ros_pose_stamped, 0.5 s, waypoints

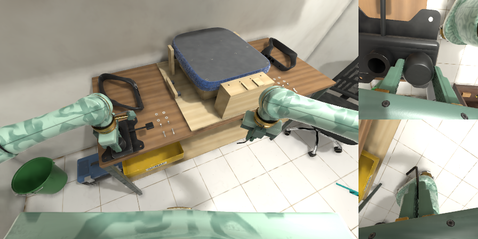R 392 -275 938, 2 -4 -100, -42 -91 3, 4. L 377 240 921, 0 2 -100, -97 -23 0, 47. Base. Head 0 54. Camera 114 0 1446, 58 0 -81, 0 -100 0
right_pose: {position: {x: 0.3924, y: -0.2748, z: 0.9377}, orientation: {x: 0.977, y: -0.214, z: 0.015, w: 0.018}}
right_gripper: {position: 0.0038}
left_pose: {position: {x: 0.3768, y: 0.2400, z: 0.9207}, orientation: {x: -0.784, y: 0.621, z: 0.008, w: 0.009}}
left_gripper: {position: 0.0473}
base: {forward: 0.0000, left: 0.0000, turn_left: 0.000}
head: {pan: 0.001, tilt: 0.950}

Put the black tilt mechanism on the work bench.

right_pose: {position: {x: 0.4189, y: -0.2712, z: 0.9950}, orientation: {x: 0.922, y: -0.350, z: 0.126, w: 0.108}}
right_gripper: {position: 0.0002}
left_pose: {position: {x: 0.3828, y: 0.2437, z: 0.9197}, orientation: {x: -0.786, y: 0.618, z: 0.004, w: 0.017}}
left_gripper: {position: 0.0376}
